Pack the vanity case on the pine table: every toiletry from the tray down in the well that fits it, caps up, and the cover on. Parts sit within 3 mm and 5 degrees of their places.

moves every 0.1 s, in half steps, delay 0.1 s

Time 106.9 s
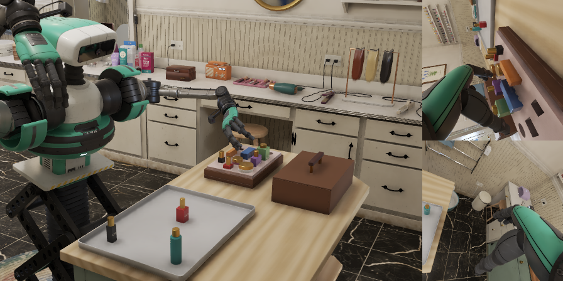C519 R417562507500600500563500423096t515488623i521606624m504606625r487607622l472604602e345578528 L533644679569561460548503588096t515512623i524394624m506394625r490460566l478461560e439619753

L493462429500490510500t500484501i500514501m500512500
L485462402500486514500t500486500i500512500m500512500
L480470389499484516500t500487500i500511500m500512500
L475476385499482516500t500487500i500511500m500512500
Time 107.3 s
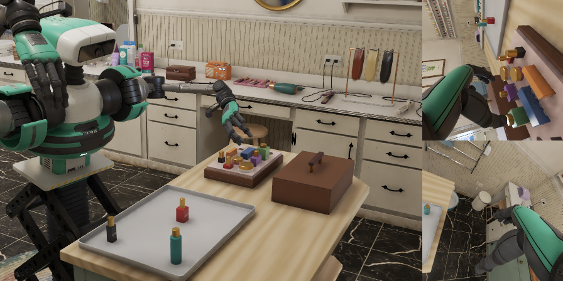C519 R417562507500600500563500423096t515488623i521606624m504606625r487607622l472604602e345578528 L531636666567565465542506591073t515495624i524410626m506406625r490460566l478461560e445613752

L474482384500482517500t500487500i500511500m500512500e572464477
L469486383500482517500t500490500i500512500m500512500e582472467
L466488384499482519500t500498500i500505500m500511500e587478456
L462488386497480518500t500499500i500505500m500505500e589480445
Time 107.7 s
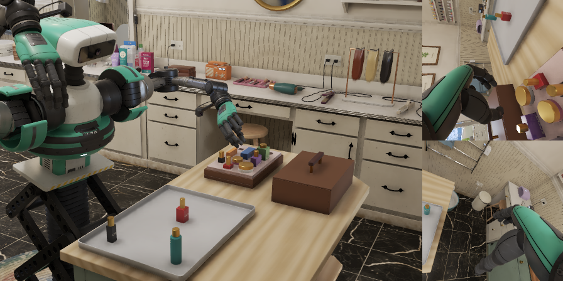C519 R417563507500600500563500422096t515488623i521606624m504606625r487607622l472604602e345579528 L525632643562574473529510595042t515480624i524424626m506422625r490460566l478461560e460606748

L458492388499480519500t500501500i500502500m501500500
L455492390500480517500t501492499i500506499m500503499r500500499l501500499
L452494391500480517500t500499500i500501500m500503500r501500500l501500500
L445498393499480519500t500495499i500503499m500503499r500500499
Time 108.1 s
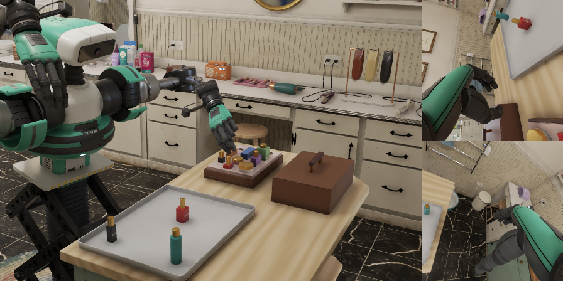C519 R417562507500600500563500423096t515488623i521606624m504606625r487607622l472604602e345578528 L515630618554582482512513598032t516476624i524431625m506428625r490460566l479461559e483602730

L444500395499480519500t499502500i500498500m500500501r500500501e573478392
L439502399499480519500
L437500402499480519500t500502501
L433504404498480520500
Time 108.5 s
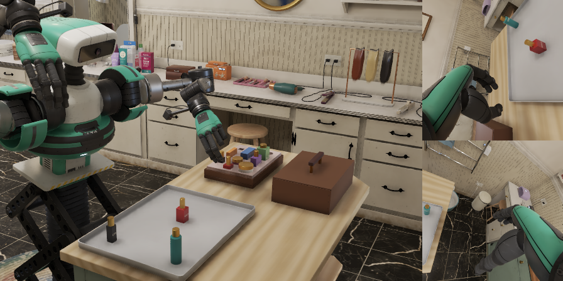C519 R417562507500600500563500422096t515488623i521606624m504606625r487607622l472604602e345578528 L505630600546588488499514599032t515476624i524430625m506429626r490460566l479461560e494599712

L429504406499480519500e526478375
L424508410499480519500
L421506413499480519500
L419512417501482520500
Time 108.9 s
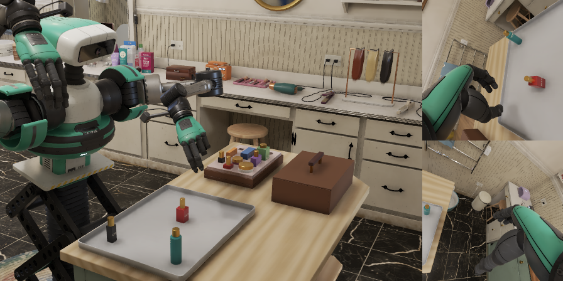C519 R417562507500600500563500423096t515488623i521606624m504606625r487607622l472604602e345578528 L490630581534594494483513598033t515477625i524429625m506429626r490460566l479461560e500596687

L418512418499482519500e484486384
L414514423499482519500
L412514427499482519500
L409518432499482519500
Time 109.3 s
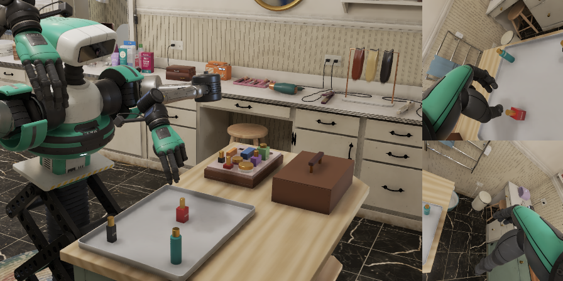C519 R417562507500600500563500423096t515488623i521606624m504606625r487607622l472604602e345578528 L470632563520598498466509594033t515477625i524429625m506429626r490460566l479461560e496595657

L409520434500482517500e453500404
L407524438499482516500e448500410
L407530440499482516500e443506417
L415540451499484516500e447516429
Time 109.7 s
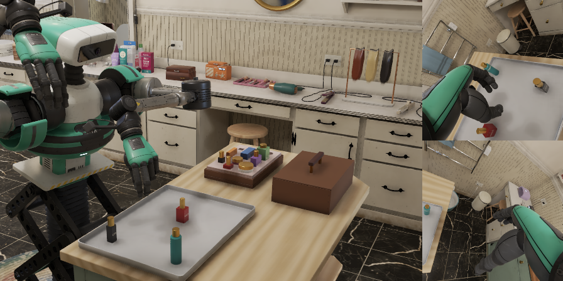C519 R417562507500600500563500423096t515488623i521606624m504606625r487607622l472604602e345578528 L453635551509600499455505589033t515477625i524429625m506429626r490460566l479461560e489595642

L428544460498488513500e453516445
L454544475499492509500
L479534488
L498522496
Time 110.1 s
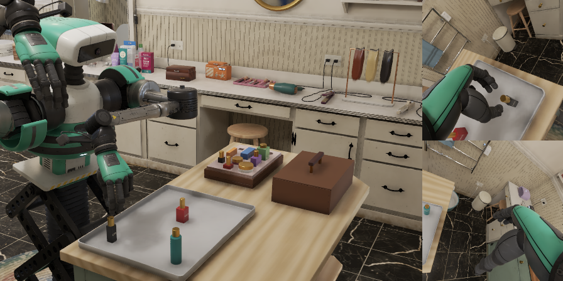C519 R417562506500600500563500423096t515488623i521606624m504606625r487607622l472604602e345578528 L438643542500600500447500585033t515477625i524429625m506429626r490460566l479461560e479599630

L501510498
hold
hold
L503508500
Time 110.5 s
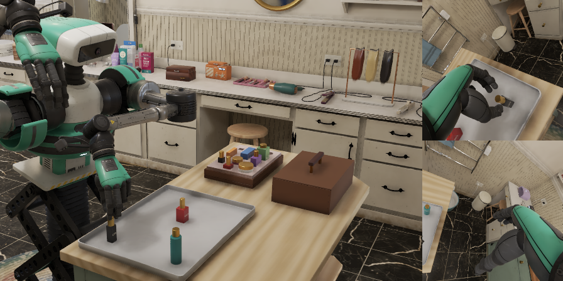C519 R417562507500600500563500423096t515488623i521606624m504606625r487607622l472604602e345578528 L437646542500600499447500585033t515477625i524429625m506429626r490460566l479461560e479601629

L503516500
L503526500
L503530500t500496500i500502500m500504499
L503528500t500491500i500508500m500510499
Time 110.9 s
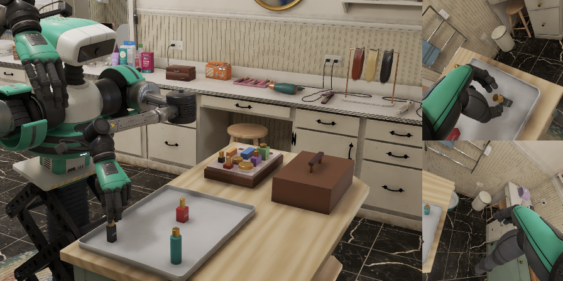C519 R417562507500600500563500423096t515488623i521606624m504606625r487607622l472604602e345578528 L437650542500600499447500585032t515476625i524430625m506430626r490460566l479461560e479603629

L501520498t500488500i500511500m500512500
L501512498t500495500i500510500m500505500
Lt500495500i500505500m500504500
Lt500494498i500501499m500504498r500500499
